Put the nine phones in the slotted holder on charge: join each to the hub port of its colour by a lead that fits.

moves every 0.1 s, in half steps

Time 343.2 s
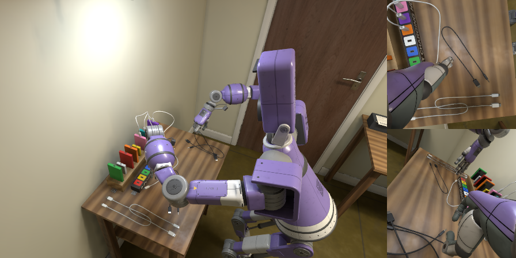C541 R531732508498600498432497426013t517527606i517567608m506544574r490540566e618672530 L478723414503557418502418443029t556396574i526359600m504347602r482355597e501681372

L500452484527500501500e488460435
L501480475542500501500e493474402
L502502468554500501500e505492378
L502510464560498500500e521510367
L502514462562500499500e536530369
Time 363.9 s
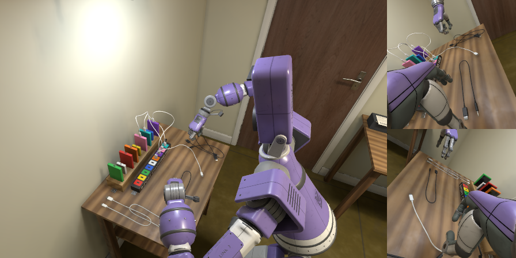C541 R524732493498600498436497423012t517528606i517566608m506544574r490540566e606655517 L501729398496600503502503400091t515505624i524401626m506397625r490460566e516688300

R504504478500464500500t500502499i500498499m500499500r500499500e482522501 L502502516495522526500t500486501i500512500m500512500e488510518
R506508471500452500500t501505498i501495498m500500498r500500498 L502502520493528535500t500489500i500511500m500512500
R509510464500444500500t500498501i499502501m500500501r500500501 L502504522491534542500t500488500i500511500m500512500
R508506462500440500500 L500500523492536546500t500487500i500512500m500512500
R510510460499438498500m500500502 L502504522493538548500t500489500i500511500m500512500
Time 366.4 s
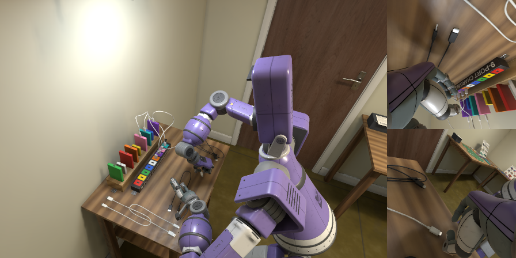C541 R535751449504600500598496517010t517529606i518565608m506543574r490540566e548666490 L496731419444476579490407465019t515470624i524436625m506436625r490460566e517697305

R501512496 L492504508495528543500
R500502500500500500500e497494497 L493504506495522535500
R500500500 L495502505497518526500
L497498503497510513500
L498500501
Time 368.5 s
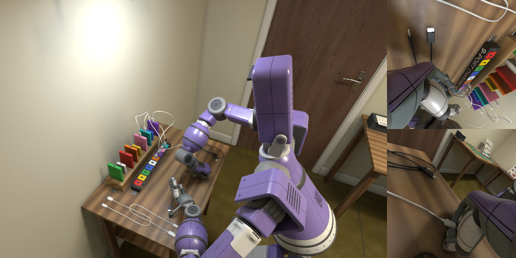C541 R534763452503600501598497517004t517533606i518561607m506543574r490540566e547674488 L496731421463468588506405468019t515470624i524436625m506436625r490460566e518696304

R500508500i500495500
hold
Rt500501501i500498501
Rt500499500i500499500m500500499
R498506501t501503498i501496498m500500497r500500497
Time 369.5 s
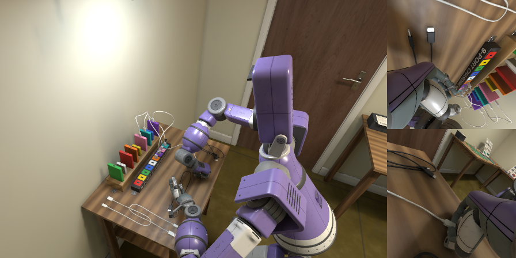C541 R534763452503600501598497517000t518535605i519558606m507543569r490540561e547674488 L496731421463468588506405468019t515470624i524436625m506436625r490460566e518696304

Ri501493498m500500497r500500497
hold
R500496500t501509496i502490496m500500497r500501498
R498482501t501511495i502489495m500500497r500501498
R498464501500502500500t501512495i502488494m500501498
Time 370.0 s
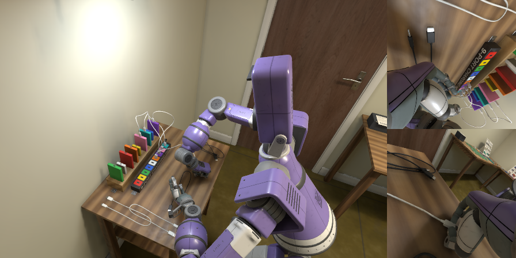C541 R534762452503600501598497517000t518535605i519557607m507543565r490541557e547673488 L496732421463468588506405468019t515470624i524436625m506436625r490460566e518696304

R496452499500504500500m500501498r500501499
R487440497500514500500m500501499
R476422494500524500500t502512494r500501499e506456513
R463422494503538503500e505456511
R449440489507552509500e501466504
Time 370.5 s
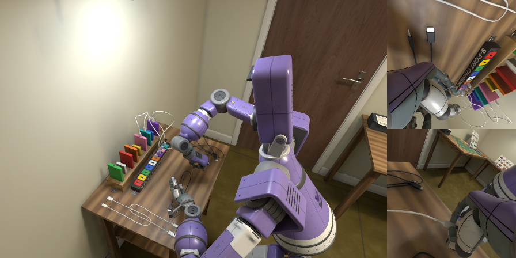C541 R528744451501600502600499496000t517536605i520557608m507545563r490542556e548664491 L496731421463468588506405468019t515470624i524436625m506436625r490460566e518696304

R440464488508560512500e498482499
R436476487510562514500e497488497
R436482487510560514500e494490493
R434482485510562514500e491486490
R436482485510562514500
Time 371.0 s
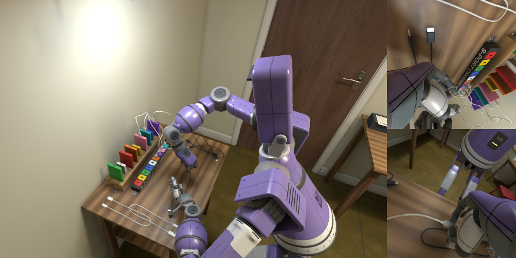C541 R511738447494599513583512446000t517536605i520557608m507545563r490542556e547660490 L496731421463468588506405468019t515470624i524436625m506436625r490460566e518696304

R436484487510560514500
R436482485511560516500
R434482485511562516500
R438484486510560514500e490482486
R439484488510558514500e486476481
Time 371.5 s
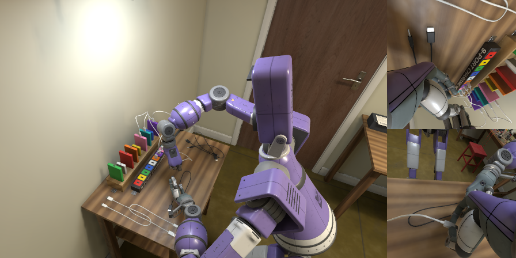C541 R495734444492596526542527413000t517536605i520557608m507545563r490542556e545658487 L496731421463468588506405468019t515470624i524436625m506436625r490460566e518696304

R449486487510548512500 L502502508
R460488490507538509500 L508502523
R474494495504524505500 L515504539
L523506554
R498500501501502502500t503512495i501488493r500501500 L524506556
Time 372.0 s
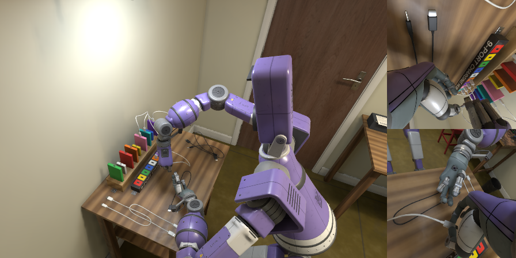C541 R487731443494595532518532407000t517536605i520557608m507545563r490543556e543655483 L499732430463468587506405468019t515470624i524436625m506436625r490460566e515700310

L520504548e482522549
R500500500 L513504532501500502500e489512534
L506502515e494504516
Le499500504
hold
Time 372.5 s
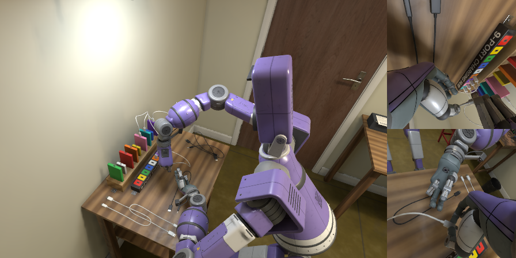C541 R487731443494595532519533407000t518536606i519557608m507545563r490543556e543654483 L501733435464468587507406468019t515470624i524436625m506436625r490460566e513703317

hold
hold
L493498506501494504500t500501500i500499500m500498500
L487498514503488510500
L483498521504482515500
L479498522505480517500
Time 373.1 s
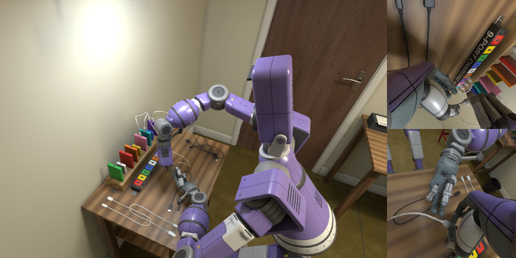C541 R487731443494595532519533407000t518536606i519557608m507545563r490543556e543654483 L499732438459463583517407467021t515471624i524435625m506434625r490460566e514707321

L477496521504484513500
L474492518
L473490514501496502500
L477488513t500498500i500503500m500503500
L484492509t500496500i500505500m500505500
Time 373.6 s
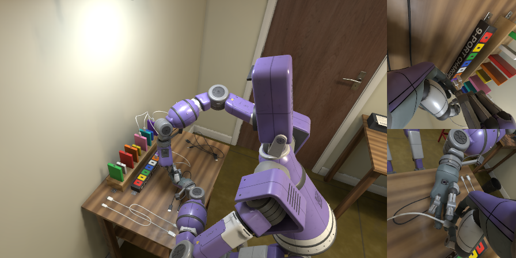C541 R487731443494595532519533407000t518536606i519557608m507545563r490543556e543654483 L492730442456460580523409467019t515470624i524437625m506436625r490460566e513709326

Li500505500
Lt500497500i500505500m500505500
Lt500497500i500505500m500505500
Lt500497500i500506500m500505500
Lt500497500i500506500m500505500
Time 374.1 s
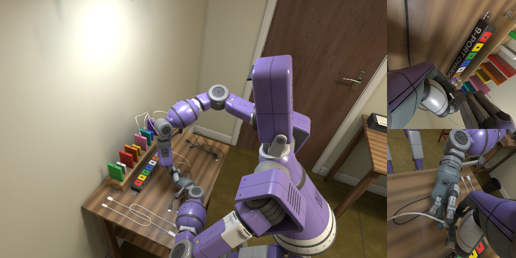C541 R487731443494595532519533407000t518536606i519557608m507545563r490543556e543654483 L492730442456460580523408467006t515465624i524444626m506444625r490460566e513709327

Lt500497501i499503500m500505500
Lt500501500i499501499m500505500
Rt504512494 Lt500492498i498506498m500503498r500500499
Lt501483493i498511496m500506496r500500497
Lt502476490i497514495m499509494
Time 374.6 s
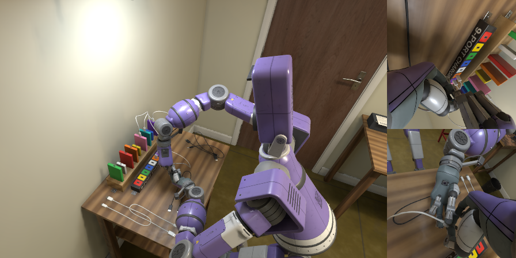C541 R487731443494595532519533407000t519536606i519557607m507545563r490543556e543654483 L492730442456460580523408467002t515463624i524446626m506447625r490460564e513709327

Lt503476490i496515494m499511494r500500497
Lr500500497
hold
Lr500500497
hold
Rt501509496i501491495 Li498515494r500499497
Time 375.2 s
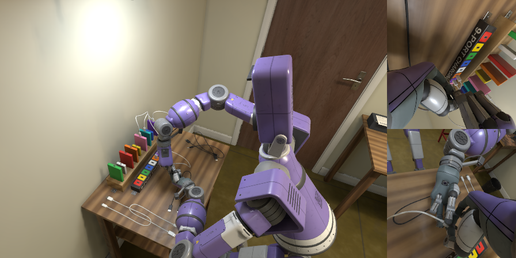C541 R487731443494595532519533407000t519536606i519557607m507545563r490543556e543654483 L492730442456460580523408467001t515463624i522446626m506447625r490460559e513709327

Rt500503499i500497499
Rt500499500i500501500
Lr500499498
Rt500498500i500502500
Rt500497500i500502500
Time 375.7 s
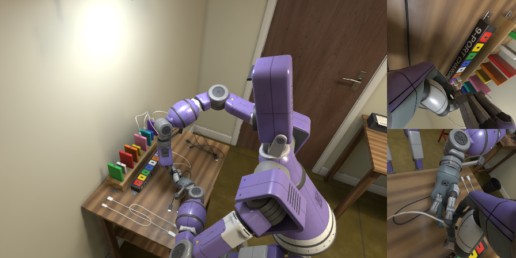C541 R487731443494595532519533407004t519533606i519559607m507545563r490543556e543654483 L492730442456460580523408467001t515463624i524447626m506447625r490458556e513709327

Rt500494501i499507500m500500502r500499502
Rt499493500i498510500m500499506r500499505
Rt499496500i498509500m500500506r500499505
Ri499504500m500500506r500499505
Ri500499500m500500505r500499505
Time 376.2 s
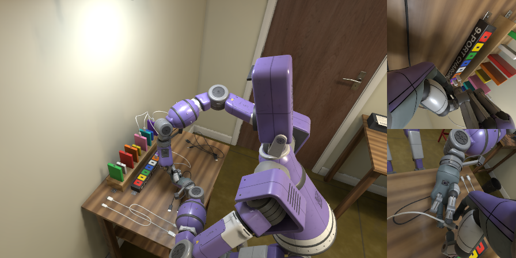C541 R487731443494595532519533407015t518527606i517569607m507544570r490542562e543654483 L492730442456460580523409467001t515463624i524448626m506447625r490458556e513709327

Rm500499504r500499504
R499498498m500499503r500499503
R495490495
R490480494
R487470499
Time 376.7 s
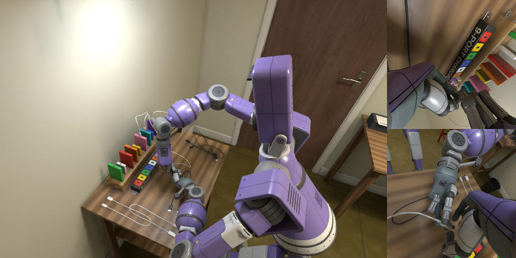C541 R486729442494595532518533407013t518527606i517567607m507543574r490540566e542654483 L492730442456460580523408467001t515463624i524448626m506447625r490458556e513709327

R486462508
R486460518
R488462522
R492476515e502486499
R497490505e501486498
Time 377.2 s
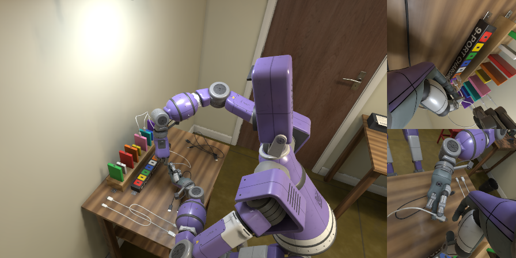C541 R483721446494595532518532407013t518527606i517567607m507543574r490540566e543650483 L492730442456460580523408467001t515463624i524448626m506447625r490458556e513709327

Re497496497
hold
R500502500
R501500502500502500500
R512504513496508501500 L497494503504498491500
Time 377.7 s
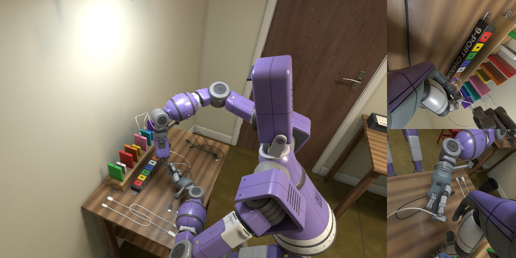C541 R484721446494595532518532407013t518527606i517567607m507543574r490540566e543650482 L492730442455460580523408467001t515463624i524448626m506447625r490458556e513709327

R525506530494516502500 L493490504509494481500
R542512553488528503500 L488482510514492469500
R554514568487536504500e580500584 L484478511520488461500
R566518581483544505500e598502591 L480470512522486454500
R572518586481546505500e612508587 L480468512525486449500
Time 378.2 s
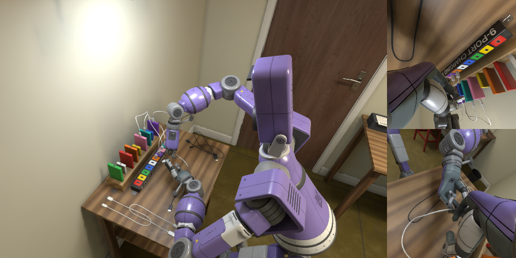C541 R496724461498598522489522403013t518527606i517567607m507543574r490540566e558650500 L487725444436466569498411454001t515463624i524448626m506447625r490458556e512709329

R574520585481546505500e615516576 L479468512525486449500
R574520585481548505500e627518566 L477466515525484449500
R574520585482548503500e629522553 L479468512525484449500
R572520586482546503500e625526540 L479466512525486449500
R571520582483544505500e618526527 L477466513527486447500
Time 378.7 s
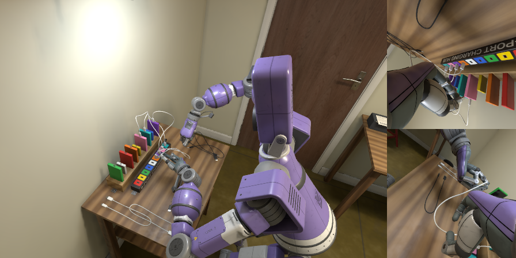C541 R515729482500600506449505414013t518527606i517567607m507543574r490540566e589655515 L481717446417486554469433433001t515463624i524448626m506447625r490458556e510708332

R565518575483540505500e613524516 L475466513525484447500
R550512559488532503500e585516507 L476466511525484449500
R535510542492524502500 L474464511525486449500
R519506522 L466470514525486449500
R507502509498504501500 L455470519525484449500
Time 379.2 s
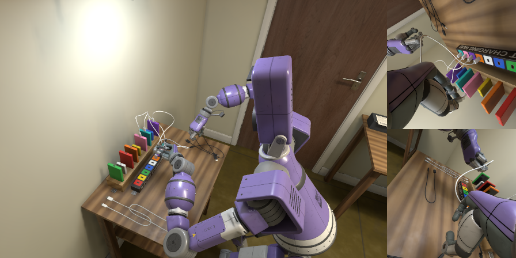C541 R525732493497600498432497427013t518527606i517567607m507543574r490540566e609660518 L473710449410515542456468416001t515463624i524448626m506447625r490458556e507706337

L439480527525484449500
L418488533525486449500
R500500500 L403494540524488454500
L397500541522488459500
L410512536514490469500
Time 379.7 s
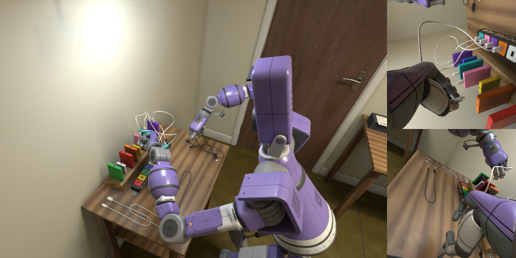C541 R525732493497600498432497427013t518527606i517567607m507543574r490540566e609660518 L454709457417541537460501409001t515463624i524448626m506447625r490458556e503701348

L427520529509494481500
L448526521506498490500
L463526515
L479516508
hold
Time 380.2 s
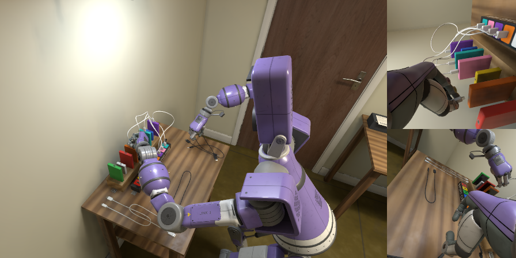C541 R525732493497600498432497427013t518527606i517567607m507543574r490540566e609660518 L441714462420547537462510408001t515463624i524448626m506447625r490458556e500697356

hold
hold
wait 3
L498506501
L498512501499502502500
L498514501
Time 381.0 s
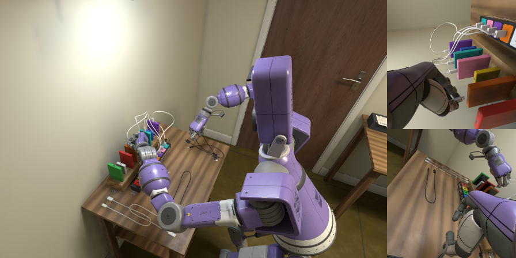C541 R525732493497600498432497427013t518527606i517567607m507543574r490540566e609660518 L441715463420547538462509408001t515463624i524448626m506447625r490458556e500697356

L498510501
L498506501
L498504501501500502500
L498504501504500507500
L500506500506500515500
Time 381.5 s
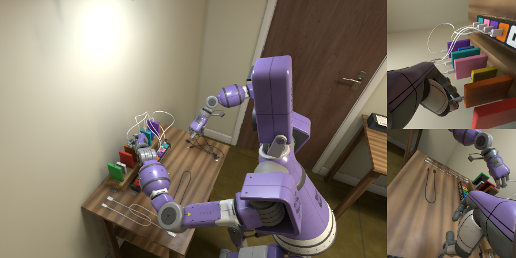C541 R525732493497600498432497427013t518527606i517567607m507543574r490540566e609660518 L440717463419544538461509408001t515463624i524448626m506447625r490458556e501698356

L505510496508500523500
L509510495511500526500
L505508496507500519500
L502506499
hold
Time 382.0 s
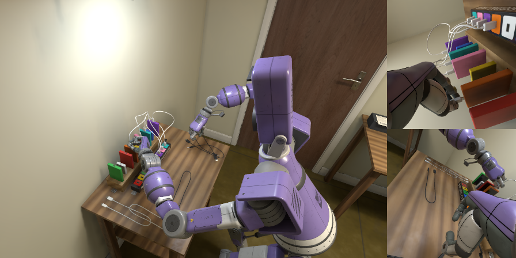C541 R525732493497600498432497427013t518527606i517567607m507543574r490540566e609660518 L441717462413529541460508409001t515463624i524448626m506447625r490458556e505705354

L500504500
Lt504472488i496516493m499514493r500499500
L499504498504500499500t505466483i494519491m498517491
L501506496505500496500t505464482m497518490
L498510492507500496500t505463481
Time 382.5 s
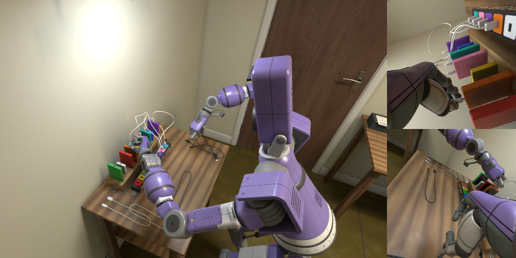C541 R525732493497600498432496427013t518527606i517567607m507543574r490540566e609660518 L442717462413528542460511409000t514463624i527450625m508446625r490457556e505706354

L498510494509500495500i492518492m496519489
L496512495509500495500
L497514497507500494500i493519491
Lt507463481i494521490m497520489
hold
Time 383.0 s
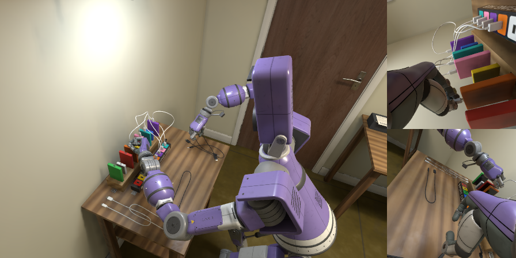C541 R525732493497600498432496427013t518527606i517567607m507543574r490540566e609660518 L441718462414527544460518410000t513463624i524449626m507446626r490457556e506706353

hold
hold
L496514495501498496500t509457475i492523488m497524485
L495518491505498495500t509456474i492524488
L493522491505500495500
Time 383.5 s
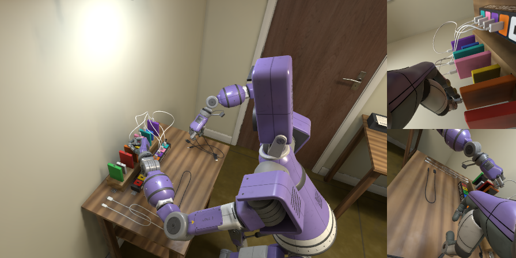C541 R525732493497600498432496427013t518527606i517567607m507543574r490540566e609660518 L441718462415527544460521411000t512462624i524449626m507446626r490457556e506707353

L493524491503500495500i492524487m497525485
L493520491t509456473i492525487
hold
L492518492
L491518490
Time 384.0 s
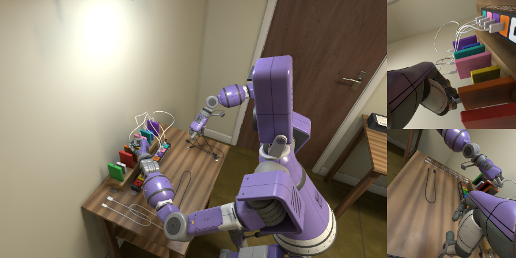C541 R525732493497600498432496427013t518527606i517567607m507543574r490540566e609660518 L441719461415527546460524412000t512462624i524449626m506445626r490457556e506706352

L492518492
L494518493
L495518495
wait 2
L494520493
L494522493
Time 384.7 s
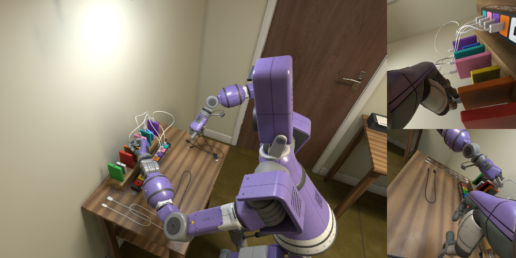C541 R525732493497600498432496427013t518527606i517567607m507543574r490540566e609660518 L441719461415527546460524412000t512462624i524449626m506445626r490457556e506707352

hold
Lt509457475i492525487
L492514494t508467484i495517492m498518489r500501502
L492508494t505488496i499501499m499504496r500501505
L494504493t503505500i500491499m500494498r500504507
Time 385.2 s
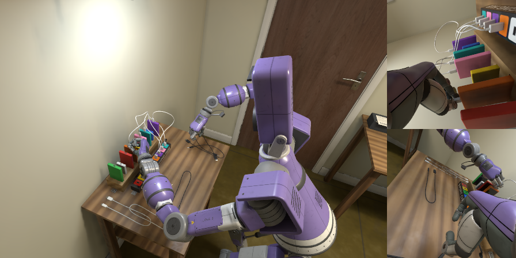C541 R525732493497600498432496427013t518527606i517567607m507543574r490540566e609660518 L441719461415528545460524411002t513461624i524446627m506443626r490458559e506706352

L495500495t503507501i501489500m499493499r500502507
Lt503509501i500489499r500501506
L500496500t501505501i500495499m500497500
L511496495t500501500i500501499m500499500
L521492488m500501500
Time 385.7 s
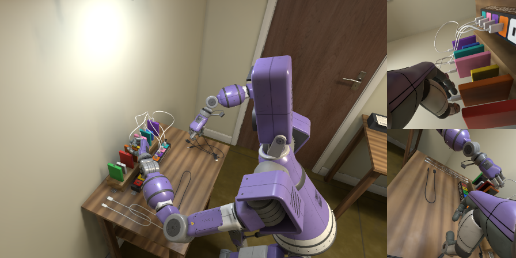C541 R525732493497600498432497427013t518527606i517567607m507543574r490540566e609660518 L441718460415528545461523411018t515469625i524436625m506437625r490460566e506707351

L526484480
L524474475
L529458463
L538446452
L559444444
